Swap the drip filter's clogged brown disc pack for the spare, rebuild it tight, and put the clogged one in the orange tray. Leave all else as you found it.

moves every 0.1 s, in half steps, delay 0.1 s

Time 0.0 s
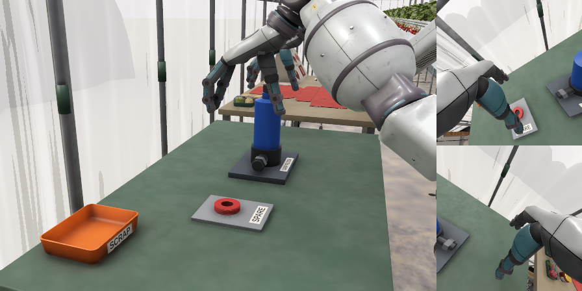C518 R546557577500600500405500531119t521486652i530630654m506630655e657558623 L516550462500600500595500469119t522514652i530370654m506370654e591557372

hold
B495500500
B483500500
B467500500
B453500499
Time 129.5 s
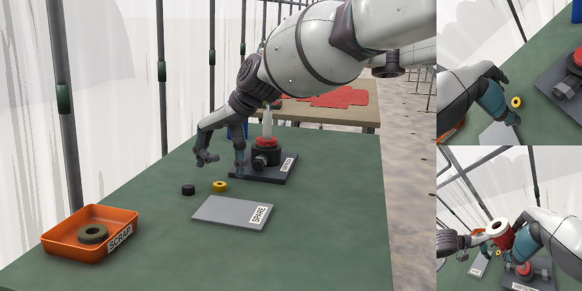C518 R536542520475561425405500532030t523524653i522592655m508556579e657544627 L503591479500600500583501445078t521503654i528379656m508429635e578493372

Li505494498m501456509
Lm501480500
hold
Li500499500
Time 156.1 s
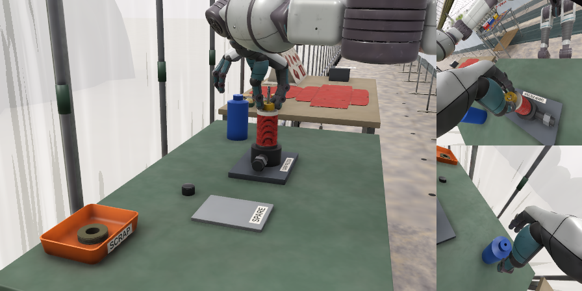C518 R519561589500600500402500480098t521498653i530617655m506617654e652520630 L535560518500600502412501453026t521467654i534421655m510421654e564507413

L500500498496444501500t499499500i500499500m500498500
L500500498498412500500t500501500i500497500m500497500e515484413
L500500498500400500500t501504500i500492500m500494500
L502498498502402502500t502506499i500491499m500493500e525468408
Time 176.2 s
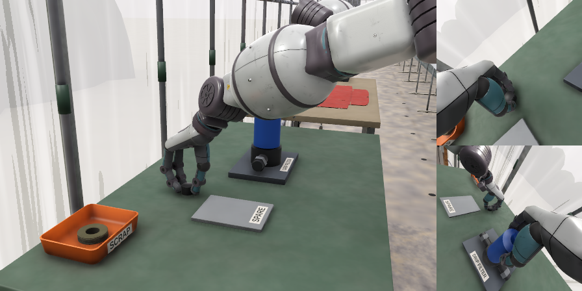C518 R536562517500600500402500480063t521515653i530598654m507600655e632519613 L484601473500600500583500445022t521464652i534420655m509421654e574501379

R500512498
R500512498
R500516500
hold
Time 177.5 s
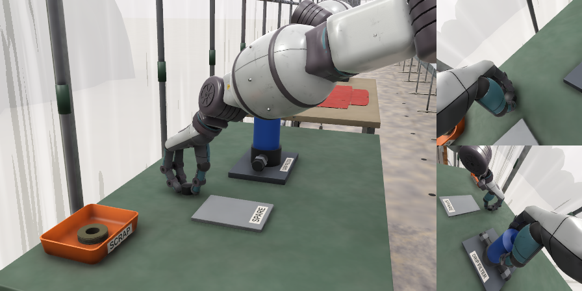C518 R536563517500600500402500480063t522515653i530598654m506599654e632519613 L484601473500600500583500445022t521464652i534420655m509421654e574501379

Rt500503500i500498500m500499500
Rt500499500i500501500m500501500
hold
Rt501500500i500501500m500501500
Rt501500500i500501500m500501500
Rt500497500i500504500m500504500
Rt500493500i500508500m500508500
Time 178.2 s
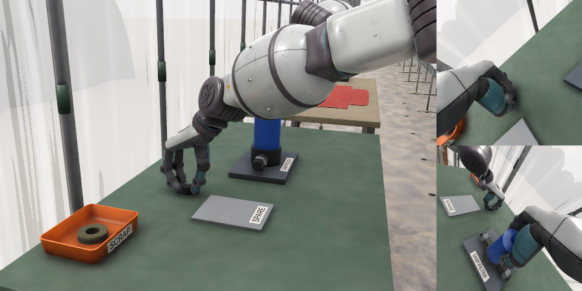C518 R536563516500600500402500480068t522512653i530600654m506601655e632519613 L484601473500600500583500445022t521464652i534420655m509421654e574501379

Rt500491500i500511500m500511500
Rt500491500i500511500m500511500
Ri500508500
hold
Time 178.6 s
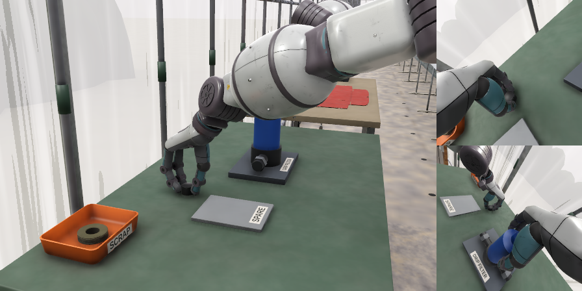C518 R536563516500600500402500480087t522503653i530611655m505612655e632519613 L484601473500600500583500445022t521464652i534420655m509421654e574501379

hold
hold
L500496500500498500500
L500486500500492500500
R500494500 L500470500500484500500
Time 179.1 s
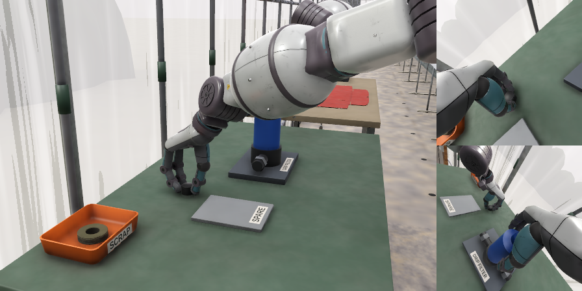C518 R536563516500600500402500480094t522500653i530615655m505615655e632519613 L484601473500600500584500445022t521464652i534420655m509421654e574501379

R500478500 L503452503500476500500
R500456500 L510440508500468500500t502482495i498513496m499508497
R500430500 L523438520498464500500e499462506
R502418510500502500500 L533442528498462500500t502480494i498514495m499509496e499460515
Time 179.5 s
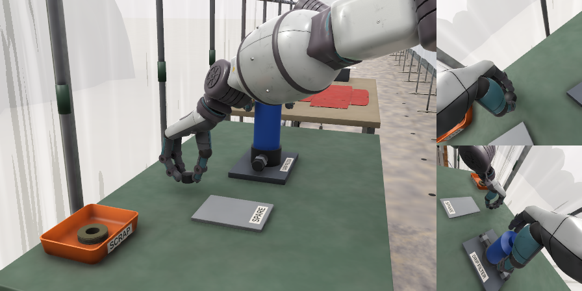C518 R536558516500600500402500480094t522500653i530615655m505615655e632517613 L485592474500600501592500460022t521464652i534420655m509421654e575497378

R509420533500504500500e514456517 L538446533498464500500t503477493i498515495m500510496e494464520
R517442560500508500500e534466533 L540450534498462500500t503475493i497516495m500511496e495470524
R521462585500512500500e551478546 L539446538498462500500t503475492m500510496e493464532
R527490601500514498500e561498554 L543450537498462498500e488464539
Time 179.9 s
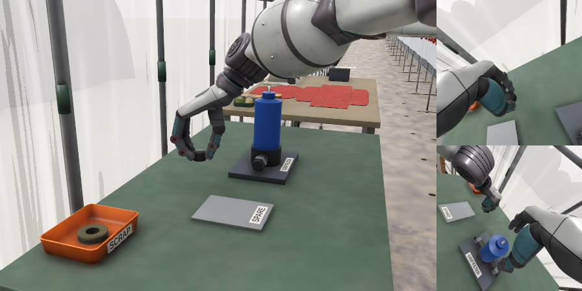C518 R537542523500600500401500483094t522500653i530615655m505615655e635509617 L492580480500600501599500486022t521464653i534421654m508423653e575490381

R526498607500514500500e568502555 L541450538498462498500e491466541
R525498605500514500500e569500552 L541448538498462498500e490466545
R527496603500514500500e570498548 L541448536498464498500e491464549
R529496600500512500500e569500544 L541448536498464498500e491464551
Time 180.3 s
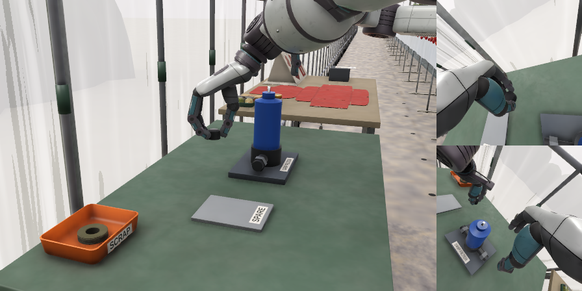C518 R542541542500600500400500492094t522500653i530615655m505615655e649509628 L499571487500600501599500511022t521464653i534421655m508423654e573483389

R529498602502514500500e568500540 L543450536498462498500e492466555
R527498605502514498500e567500536 L541448536498462498500e493466559
R525496603500514498500e567498532 L541448538498462498500e495466561
R525496601500514500500e566500530 L541450538498462498500e496468562
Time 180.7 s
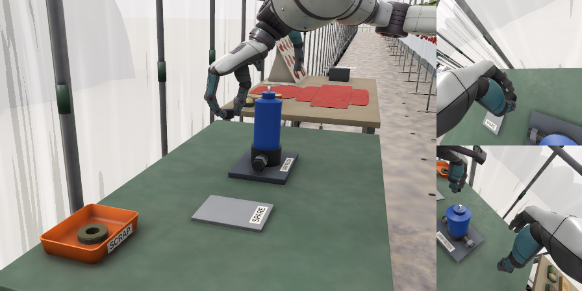C518 R549540566500600500400500503094t522500653i530615655m505615655e663509637 L509558495499600501591500540022t521464653i534421655m508422654e571476400

R526498597502512500500e563500525 L541450538498462498500e498470564
R523498583502510500500e554498521 L541450538500462498500e498472564
R517498560500508500500 L543456537500462498500
R510498537500506500500 L546464539498462498500
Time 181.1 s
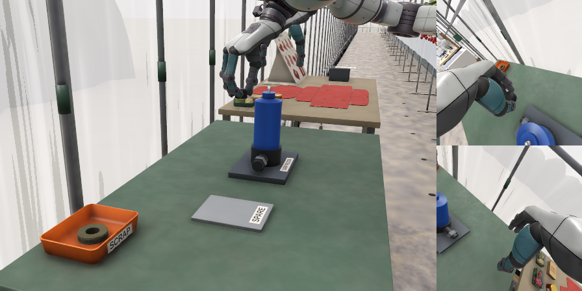C518 R554540586500600500401500512094t522500653i530615655m505615655e677509642 L517547502499600501577500564022t521464653i534421655m508422654e571470412

R504500518 L548476542497462497500e505470577
R499500504 L551486546497464497500e512460581
L552492548500464498500e512468579
L548498542500468498500e511476569
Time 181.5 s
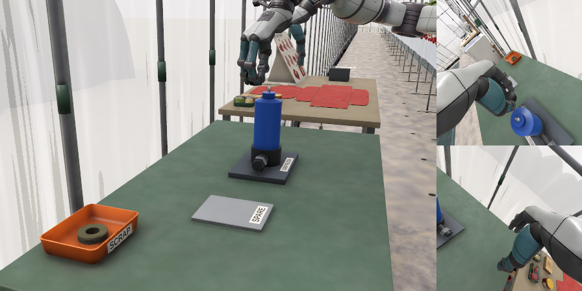C518 R555540591500600500401500515094t522500653i530615655m505615655e680509643 L526542510499600501559500581022t521464653i534421655m508422654e572463426

L536500531500478498500e512476553
L520500518500480498500e509484541
L510500508500474498500t502477493m500509497e507490533
L503502503500468498500t501482495i498513496m500506498e510488535
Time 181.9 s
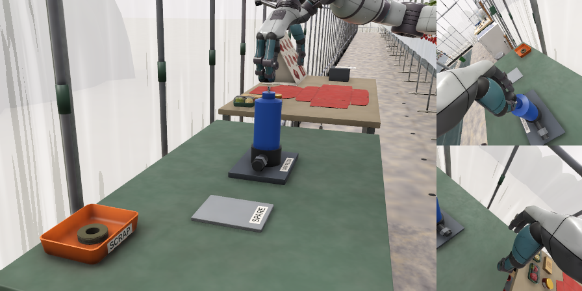C518 R555539591500600500401500515094t522500653i530615655m505615655e680509643 L535541518499600500539500592022t521464653i534421655m508422654e574459438

L498500502500466500500t501479494i498514496m500508497e511484532
L498500502500464500500t502477493i498515495m500509496
L500500500500458500500t502475492i498516495m500510496
L500500500500462498500t503475492
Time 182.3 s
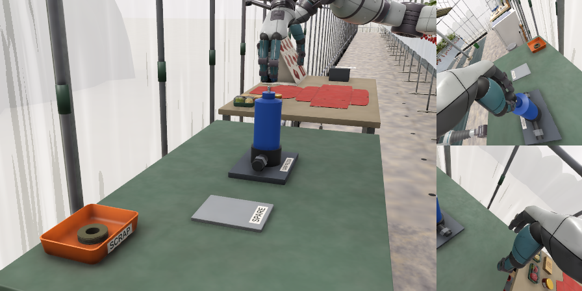C518 R555539591500600500401500515094t522500653i530615655m505615655e680509643 L535541518500600500515500599022t521464653i534421655m509422654e576457444

L500500500500478498500
Le503496505
Lt503476492i497515495m500509496
Lt502483496i497511497m500506498
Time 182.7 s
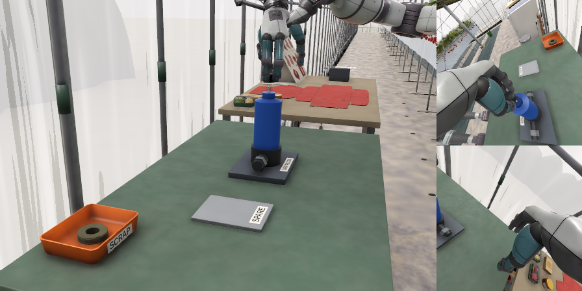C518 R555540591500600500401500515094t522500653i530615655m505615655e680509643 L535541518500600500497500600022t521464653i535421654m509422654e575459446

hold
hold
L498502498i498512496
L498502500
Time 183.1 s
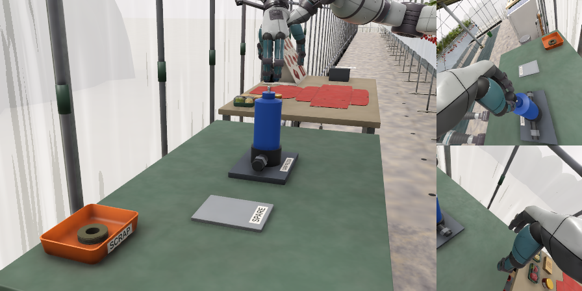C518 R555539591500600500401500515094t522500653i530615655m505615655e680509643 L535541518500600500497500600023t521464653i534421655m509422654e576458446

hold
L500500500
hold
hold
L500504500
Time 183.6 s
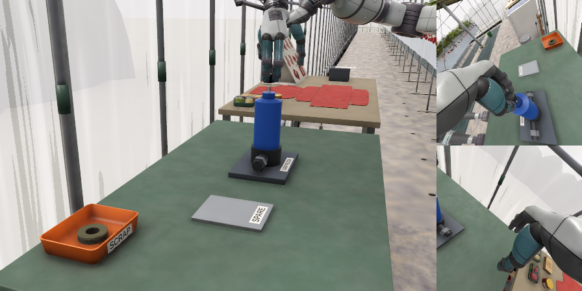C518 R555539591500600500401500515094t522500653i530615655m505615655e680509643 L535541518500600500497500600022t520465653i534421655m509422654e575459447

L500508500
L498510498
L498510498
L500510498
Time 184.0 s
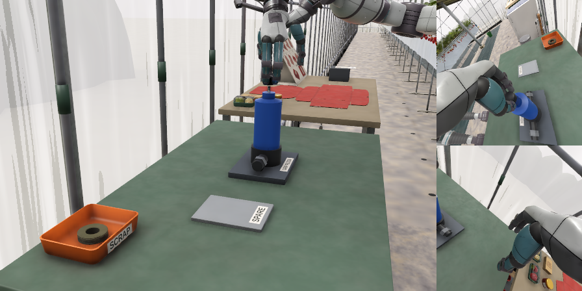C518 R555539591500600500401500515094t522500653i530615655m505615655e680509643 L535543518500600500497500600022t520465653i534421655m509422654e575459447

L500510500
L500508500
L500510500t503480494
L500514500t504478493i498513496m500507497
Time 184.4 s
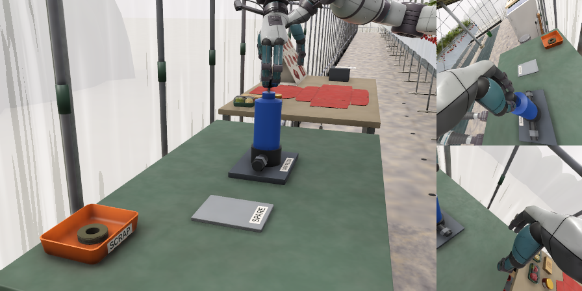C518 R555539591500600500401500515094t522500653i530615655m505615655e680509643 L535544518500600500497500600022t520465653i534421654m509422654e575460447

L500516500t504475492i498514495m500509497
L498514498i498515495
L498510498t503481494i498512496m500506497
L498510498t504478493i498513496m499508497
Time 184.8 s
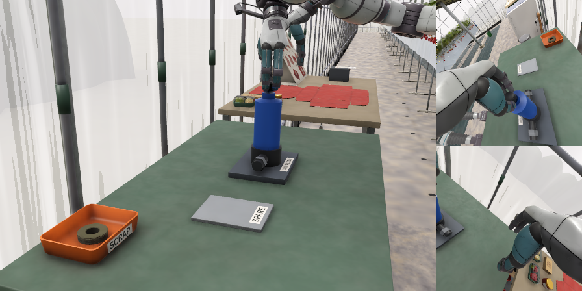C518 R555539591500600500401500515094t522500653i530615655m505615655e680509643 L535547518500600500498500600022t520464653i534422654m509422654e574462447

L498514498t504475492i497514495m499509496
Lt504474492i497515495
L498502500
L498502498
hold
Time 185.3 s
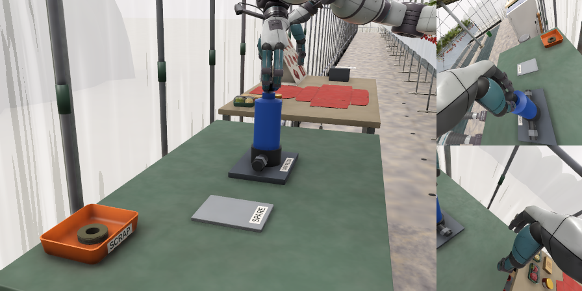C518 R555539591500600500401500515094t522500653i530615655m505615655e680509643 L535547518500600500498500600022t520464653i534422654m508423653e574462447

hold
hold
hold
L498504498500516500500
L498506498498536500500
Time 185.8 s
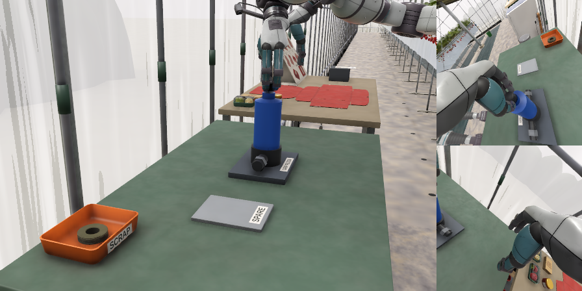C518 R555539591500600500401500515094t522500653i530615655m505615655e680509643 L535547518500600500499500600022t520464653i534422654m508423653e574462447

L497506497498566500500e505478468
L495506497500594500500
L495506497500608500500e508468424
L495506497500612500500
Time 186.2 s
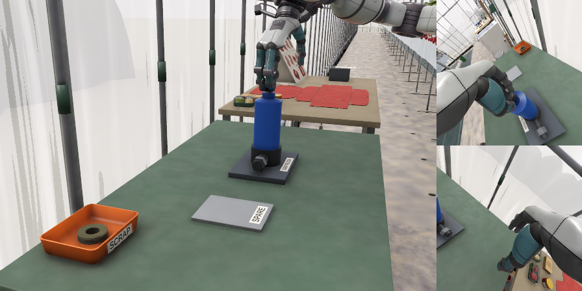C518 R555539591500600500401500515094t522500653i530615655m505615655e680509643 L535547518500600500550500587022t520464653i533422654m508423653e575458440

L495506497500612500500e491520385
L495506497502612500500
L493508497502612498500e500530371
L496508499502610500500e508526381
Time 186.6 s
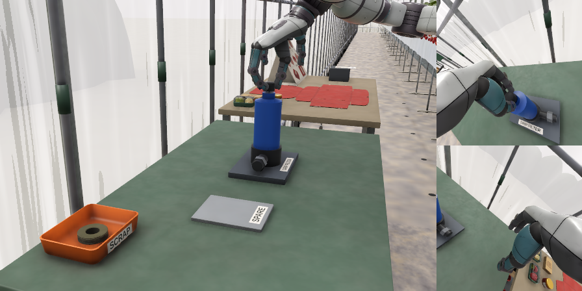C518 R555539591500600500401500515094t522500653i530615655m505615655e680509643 L535547518500600499597500524022t521465653i533422654m508424653e574459418

L496506499502604500500m500507497e510532389
L496508499502598500500
L496508499502588500500e507540423
L496506499502578498500e506534443
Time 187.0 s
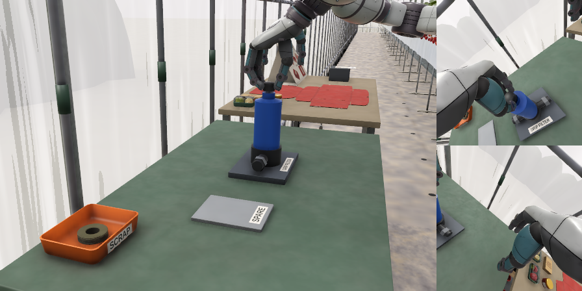C518 R555539591500600500401500515094t522500653i530615655m505615655e680509643 L535547518499600499588500452021t522465653i533422654m508424653e576465397

L496508501502572498500
L496508501502570498500
L498506500502566500500e493544479
L498506500502564498500e488562482
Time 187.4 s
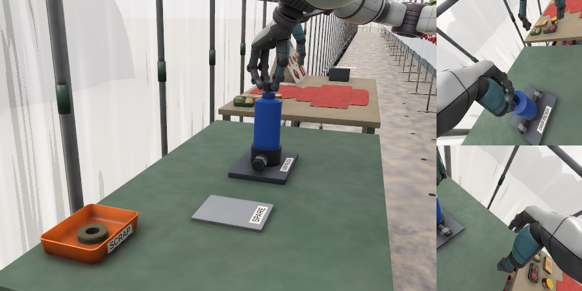C518 R555539591500600500401500515094t522500653i530615655m505615655e680509643 L535547518499600499553499415021t522465653i533422654m508424653e576472388

L498506502502564498500t502473491m501506498e478596493
L498506500502568498500e476608501
L498506500502574498500
L498506502500576498500
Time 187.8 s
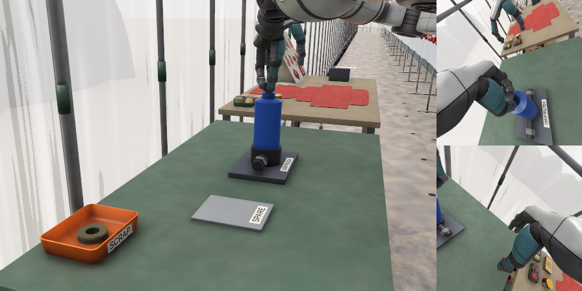C518 R555539591500600500401500515094t522500653i530615655m505615655e680509643 L535547518499600500508500400022t522464653i534421654m509423653e573488386

L500506502500584498500e477544554
L500506502500592498500t501475492i498515495
L500506502500584498500t501488497i499507498m500504499e477524579
L500506502500566498500t501500500i499500500m500501500
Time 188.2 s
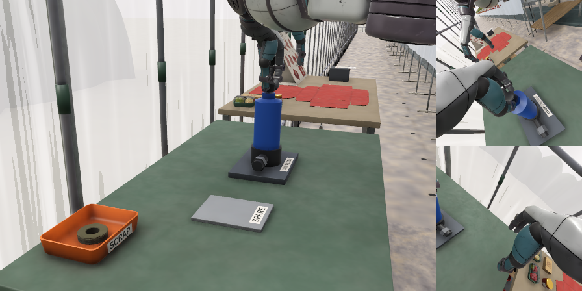C518 R555539591500600500401500515094t522500653i530615655m505615655e680509643 L534547518499600500450500414022t522464653i534421654m509423654e568499397

Lt500501500i499499500m500499500
L500504500498494498500
L500504498498454500500t499500500i500499500m500498500
L500502498498424500500t500501500i500499500m500498500e519474430
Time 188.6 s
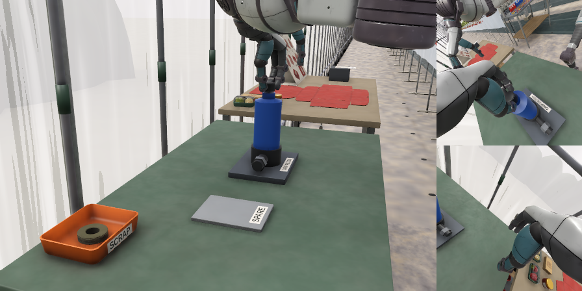C518 R555540591500600500401500515094t522500653i530615655m505615655e680509643 L534548518500600500439500421026t522467653i534419655m509421654e566501404

L502500498500412500500t501504500i500495500m500494500
L502496500502416502500t501506500i500492500m500493500
L502498500502422502500t500504500m500494501e525454445
L500500500500426502500i500497500m500496501
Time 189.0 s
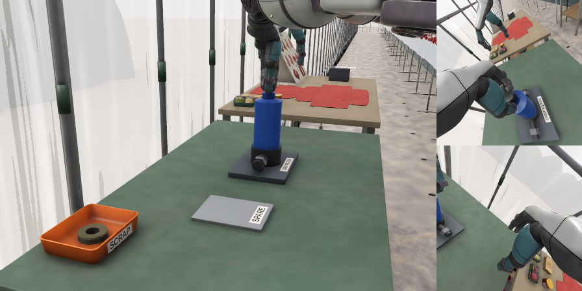C518 R555539591500600500401500515094t522500653i530615655m505615655e680509643 L535548518500600499494499400037t522471653i534413655m509415654e570495390

L500498500500430502500
L500500500503432503500i500501500e516446488
L500498500503432503500
L502498502500430502500e500488508
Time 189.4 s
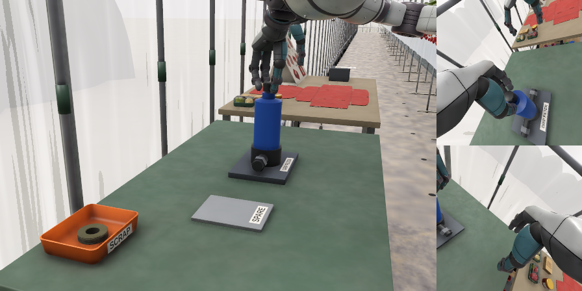C518 R555540591500600500401500515094t522500653i530615655m505615655e680509643 L534548518500600500544500410039t522472653i534412655m509412655e574484385

L500496502500428502500e491512516
L498500500498424502500
L498498500498416502500
L500496502498408502500e485468569
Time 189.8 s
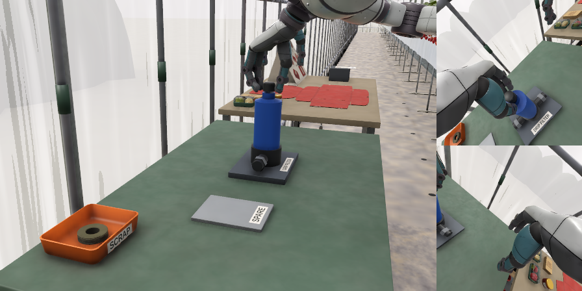C518 R555539591500600500401500515094t522500653i530615655m505615655e680509643 L534548518501600500584499445039t522472653i534412655m509412655e573483388

L502498502498400502500
L500496502497394503500e481470609
L500500502497390503500
L501498504497388503500e489476625
